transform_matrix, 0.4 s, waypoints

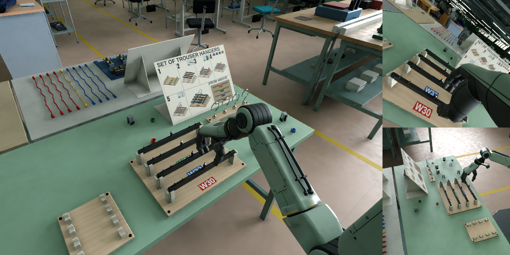R 487 208 133, 0 0 -100, 84 54 0, 46, tips 19 24 148, 30 89 150, 8 89 150, -14 49 78. Base. Camera -66 297 709, 77 -3 -63, -2 -100 2
matrix: -0.542 0.840 0.001 0.487 0.840 0.542 0.004 0.208 0.003 0.003 -1.000 0.133; gripper: 0.046; thumb: 0.019 0.024 0.148; index: 0.030 0.089 0.150; middle: 0.008 0.089 0.150; ring: -0.014 0.049 0.078
base: 0.000 0.000 0.000

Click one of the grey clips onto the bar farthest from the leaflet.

matrix: -0.537 0.844 -0.003 0.489 0.844 0.537 0.002 0.205 0.003 -0.002 -1.000 0.134; gripper: 0.061; thumb: 0.020 0.016 0.148; index: 0.030 0.095 0.150; middle: 0.008 0.096 0.150
